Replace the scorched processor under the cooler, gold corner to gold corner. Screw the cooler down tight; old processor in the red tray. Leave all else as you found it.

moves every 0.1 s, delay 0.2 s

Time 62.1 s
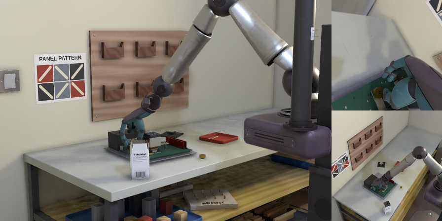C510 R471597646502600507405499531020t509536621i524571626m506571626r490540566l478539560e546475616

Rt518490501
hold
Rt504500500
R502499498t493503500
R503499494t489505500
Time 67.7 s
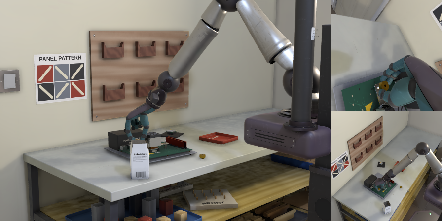C510 R474592642502600507402500519015t515532624i524561625m506562626r490540561l479539555e554471622

R464531471
R473542478r500501498l500501498
R485540487
R494532493t501511497i499494498m499494497r499501499
R499521497t501509498i499495499l500501499
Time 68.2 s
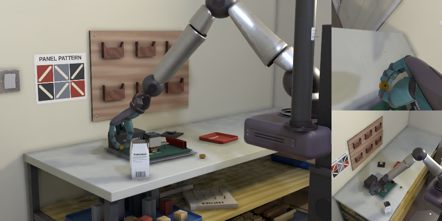C510 R460598632502600507402501518015t515532624i524561625m506562626r490541558l479540553e543478613

R501513499m500495498r500501499
R501507500r500501499l500501499
Rt501510497r500502499
hold
hold
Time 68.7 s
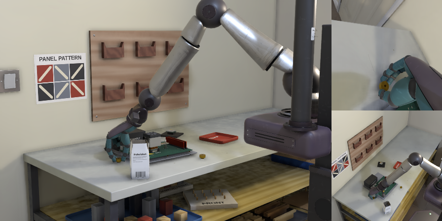C510 R459607631502600507402500518015t515531625i524561626m506562625r490542556l478541551e536484611

Rt500507498i500497499m500496499
Rt500502500i500499500m500499500
Rt500499500i500501500m500501500
Rt500497500i500503500m500503500
Rt500495500i500505500m500505500
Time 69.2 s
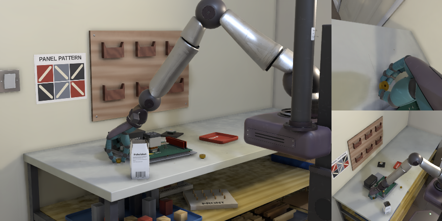C510 R458608631502600507402500518016t515531624i524561626m507563626r490543556l478541551e536485611

Rt500484499i500517499m500516499r500499502l500499504
Rt500480500i500522500m500520500r500498506l500499503
Ri500517500r500498504l501498506
Rm500508500r500498506l500500503
Rr500499505l500500503
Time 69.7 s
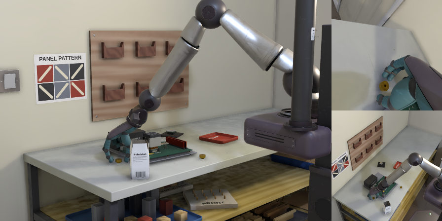C510 R458608631502600507402500518046t515517624i524577626m507577625r490542558l478541553e536485611

Rl500500502
Rr500500502
R501498500r500500501l501500501
R501492500r500500501l501500501
R501485500
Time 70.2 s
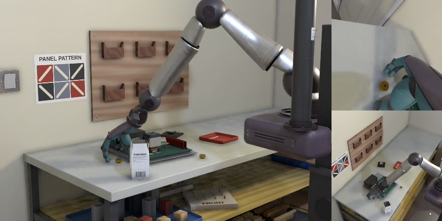C510 R458608631502600507402500518062t515508625i524585626m507585625r490540565l478540558e536485611

R502473500
R505465502500502500500l500499501
R512459508499508501500
R521460515499515501500
R528465521498520501500
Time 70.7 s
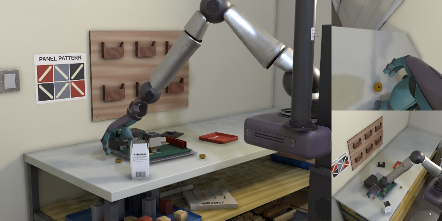C510 R459600631501600507402500519062t515508625i524585626m507585625r490540566l479539559e540480611

R532471524498523501500
R534475526498525501500
R535477526498526501500
R535479526498526501500e513488474
R535482526498526501500
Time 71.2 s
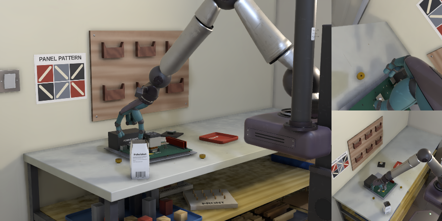C510 R470587639502600504411500546062t515508625i524585626m507585625r490540566l479539560e548470602

R535487527498526501500
R534492525499525501500
R528500520499520501500
R520506514500514501500
R511506508
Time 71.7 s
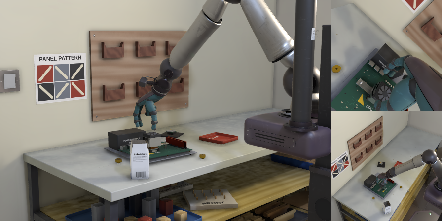C510 R483582650501600500433500574062t515508625i524585626m507585625r490540566l479539560e552467593

R506504504
hold
hold
hold
hold
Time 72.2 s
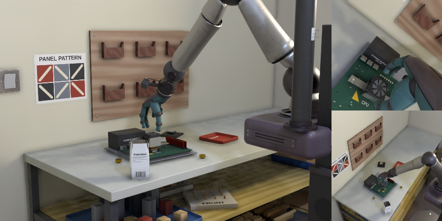C510 R487583652500600500440500580062t515508625i524585626m507585625r490540566l479539560e550468589

R501502500
R501505500
R501511500
R501516500
R501520500
R502521500
R502518500
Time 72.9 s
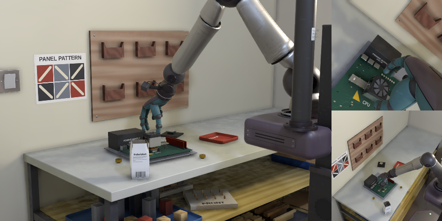C510 R487586652500600501440500580062t515508625i524585626m507585625r490540566l479539560e548470589

R502513500
R501507500
hold
hold
hold
